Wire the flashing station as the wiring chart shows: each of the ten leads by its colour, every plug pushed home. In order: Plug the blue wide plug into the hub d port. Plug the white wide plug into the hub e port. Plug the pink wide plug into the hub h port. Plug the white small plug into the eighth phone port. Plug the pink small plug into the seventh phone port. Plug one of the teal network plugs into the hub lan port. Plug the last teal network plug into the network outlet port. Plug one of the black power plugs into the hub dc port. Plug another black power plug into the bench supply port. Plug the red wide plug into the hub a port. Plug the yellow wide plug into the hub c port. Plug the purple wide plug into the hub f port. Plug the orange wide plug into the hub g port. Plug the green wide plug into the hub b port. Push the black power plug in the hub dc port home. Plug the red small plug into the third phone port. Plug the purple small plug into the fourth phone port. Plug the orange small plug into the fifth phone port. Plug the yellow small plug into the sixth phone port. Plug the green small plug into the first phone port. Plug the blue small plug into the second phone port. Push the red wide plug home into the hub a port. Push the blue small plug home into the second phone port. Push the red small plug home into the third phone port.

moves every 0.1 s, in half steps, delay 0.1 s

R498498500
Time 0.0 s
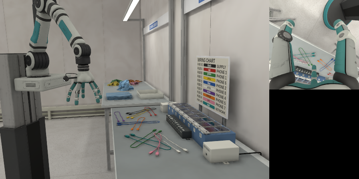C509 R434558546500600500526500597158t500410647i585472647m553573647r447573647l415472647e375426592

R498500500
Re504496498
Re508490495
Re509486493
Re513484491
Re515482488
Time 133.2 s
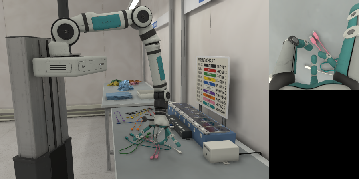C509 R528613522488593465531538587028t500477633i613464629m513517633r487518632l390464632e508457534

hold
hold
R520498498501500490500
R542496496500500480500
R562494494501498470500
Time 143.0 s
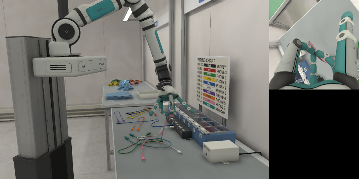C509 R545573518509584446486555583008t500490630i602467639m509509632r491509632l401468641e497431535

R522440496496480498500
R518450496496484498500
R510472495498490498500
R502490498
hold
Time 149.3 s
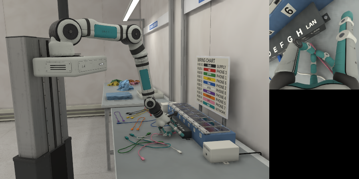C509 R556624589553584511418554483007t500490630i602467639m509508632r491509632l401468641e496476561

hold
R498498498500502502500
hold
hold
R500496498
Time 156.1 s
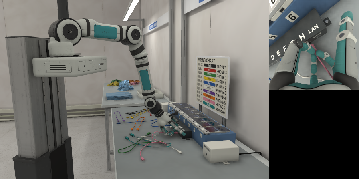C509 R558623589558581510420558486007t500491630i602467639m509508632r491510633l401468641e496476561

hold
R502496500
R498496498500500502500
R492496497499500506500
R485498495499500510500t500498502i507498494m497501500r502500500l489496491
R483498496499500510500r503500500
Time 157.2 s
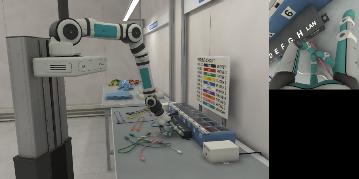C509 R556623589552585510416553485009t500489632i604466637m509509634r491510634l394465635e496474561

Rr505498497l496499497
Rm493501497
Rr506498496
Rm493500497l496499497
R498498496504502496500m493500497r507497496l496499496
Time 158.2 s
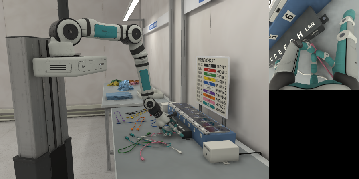C509 R556623589559580515420560494008t500489632i604466637m508509633r492510633l388464629e496475561

R498498500515506488500
R498498500511504491500r509497495
Rm490501496
hold
Rm490501495
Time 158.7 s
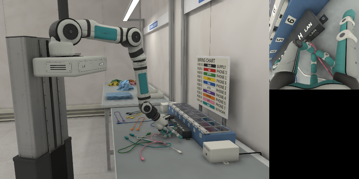C509 R557623589567571520426567507008t500489632i604466637m508509633r492509633l387464629e496479561

Rr510497494
Rm489500495
R500498500
R502498502
R504498500
R504498500m488500494r511496493
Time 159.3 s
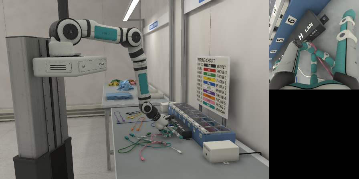C509 R557623589567571520426567507008t500489632i604466637m508509633r492509633l387464629e496479561

R504498500
R504498500
R506496499498498498500t500500501m487500494
R508494501r512496493
R510494503498498498500m487500493
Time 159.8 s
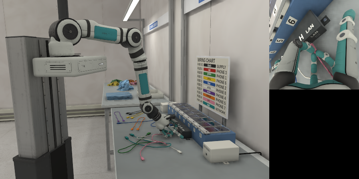C509 R558623589567571520427568505008t500489632i604466637m508510633r492510633l387464629e496480561

R512496503498496498500
R512496503
R512494503500500498500m486498493r512494492
hold
Rm485497492
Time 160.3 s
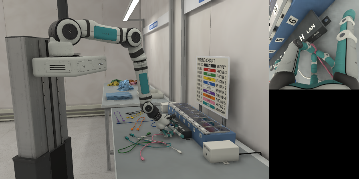C509 R559623589567572520426568502009t500489633i604466637m508511633r492511633l387464629e496480560

Rr513493491
R514494503500500498500
R517494504498498496500r513492491
R519492506498498496500m484496491
R523492506
Rr513491490
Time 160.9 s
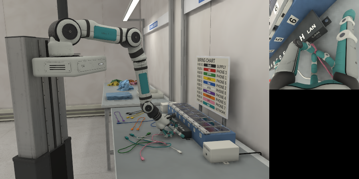C509 R559623589566572519426568499009t500489633i604466637m508511633r492511633l387464629e496480561

R521492506502500496500t500499500m484495491
hold
Rm483494490r514490490
Rr514490489
R518492504t500501500
R514492503r514489489
R512494503m482493489
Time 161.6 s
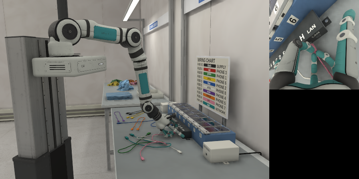C509 R559623589567572519427568499009t500489633i604466636m508511633r492511633l387464629e496480561

R508494503
R506494501r515489488
R504496500m482494488
R502498500t500500499
R500498500r516490487
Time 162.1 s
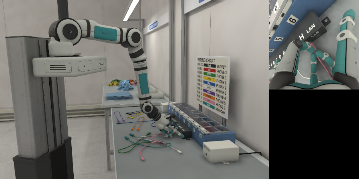C509 R558623589567571519427569500007t500488633i605466636m507509634r492509634l387464629e496480561

R500496498500500502500t500501499i505498495m483495487
R502496500498498504500
R502496500498498504500i504499496r517492487
R502496500500500504500m483496487
R502498500501500506500t500502500r517492486
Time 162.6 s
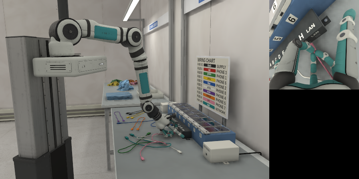C509 R558623589565574519425566498007t500488632i605466636m507508633r492508633l387464629e496479561

R504498500m483497487
R506496501498500502500r518493486
R506496501
R508496503
R510496503498500498500m482497486
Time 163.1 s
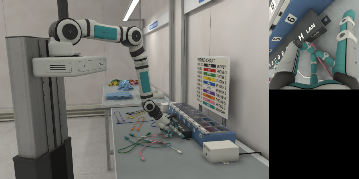C509 R558623589563576518423564498007t500489632i604466637m507509633r492509633l387464629e496478560

Rt500501501r518492485
Rm482496486
Rr518492485
hold
Rt500500502r519491485
R510496501t500499502m481495486
R512496503498500498500
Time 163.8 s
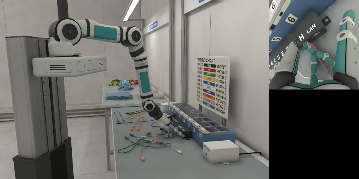C509 R558623589563576517423564497007t500490632i604466637m508510633r492510633l387464629e496478560

R512494503496500498500
R515494505496500498500r519491484
R517494504496500496500t500498502m480494485
R518494504496500496500t500498503r519490484
hold
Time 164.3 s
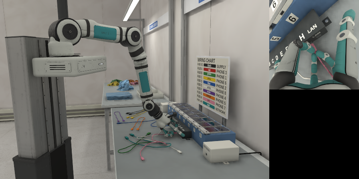C509 R559623589563576514424564493008t500490632i604466637m508510633r493510633l387464629e495478561

hold
Rt500498502r519489484
Rm479492485
Rm479492484
Rr519488483
Rt500498502r519489483
R515492505500500496500t500497502
R513492505498500496500
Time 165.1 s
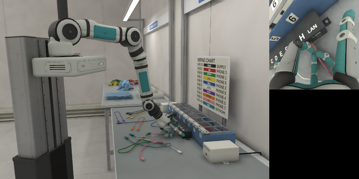C509 R559623589563576513424564493009t500489633i604466637m508510633r493510633l387464629e495478561

R510494503498500496500t500498501r519489483
R508492503496500496500
R506492503496500496500
R504494504495500494500t500500499
R504494502t500501499m479493484
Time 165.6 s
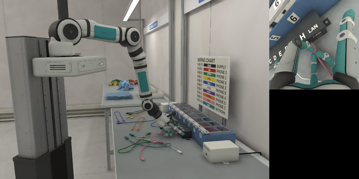C509 R558623589565576510425565490009t500486634i604466637m508509632r493509632l387464629e494478563

hold
R506494503t500502499m479494484
R510494503
R512492503t500502499
R513492505r520491484
R515492505t500502499m478494485
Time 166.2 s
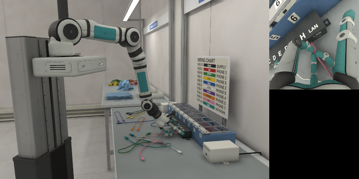C509 R558623589565575509425566489008t500487633i604466637m507509632r492509632l387464629e494479563

R517492504
R519492506502500496500
R521492506r520491484
Rt500501499
Rm478494485r520491484
hold
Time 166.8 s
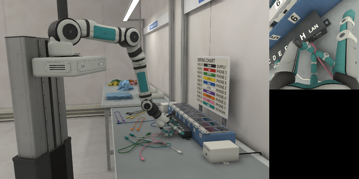C509 R558623589565575509426566489007t500489632i604466637m507509632r492509632l387464629e494479563

hold
R517492504t500499501
R510492503502500498500r521492484
R506494501m478495485
R502496502
R496496500
R490498499500500500500
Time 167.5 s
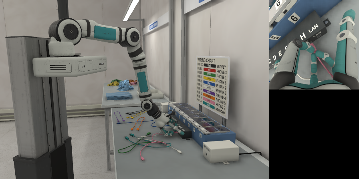C509 R558623590566575509426566490007t500488633i604466637m507509632r492509632l387464629e494478564

R486500497500500502500r521493484
R483498496500500504500
Rm478496485
R494498499
Rr521494484
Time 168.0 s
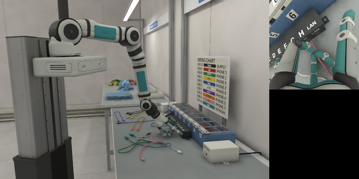C509 R556623589564576509424565490007t500488633i604466637m507509632r492509632l387464629e493477564

Rm478497485
hold
R502498498
R504498500500500502500t500501500
R504498500499500506500
R506498501499500506500m477497485r522495484
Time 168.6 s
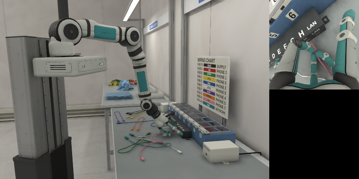C509 R556623589563577509424564490007t500488633i604466637m507509632r492509632l387464629e493478564

R506498499
R504498498m477498485
R502496500
R502496500
R504498500
